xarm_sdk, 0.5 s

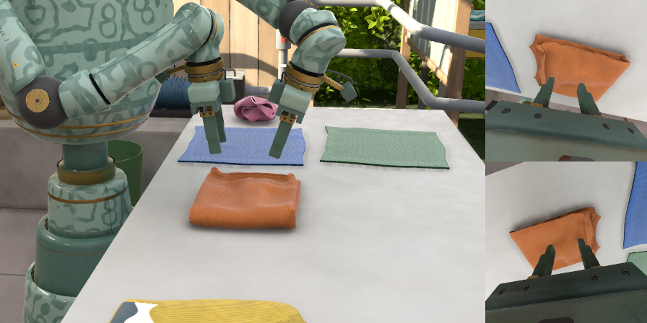R 368 79 912, 6 15 -99, -66 75 7, 45. L 456 149 912, -29 -14 -95, 62 -78 -8, 45. Base. Camera 1261 -634 1269, -71 62 -33, 65 76 0
right.set_servo_cartesian([368.4, 79.3, 911.7, 175.7, 8.1, -139.3])
right.set_gripper_position(346)
left.set_servo_cartesian([456.4, 149.0, 911.5, -175.2, 18.4, 40.3])
left.set_gripper_position(344)
base.move(0.0, 0.0, 0.0)

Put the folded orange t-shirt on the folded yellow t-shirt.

right.set_servo_cartesian([368.8, 78.9, 911.5, 175.7, 8.1, -139.3])
left.set_servo_cartesian([456.8, 148.9, 911.4, -175.2, 18.4, 40.3])
base.move(49.7, -48.0, -4.8)
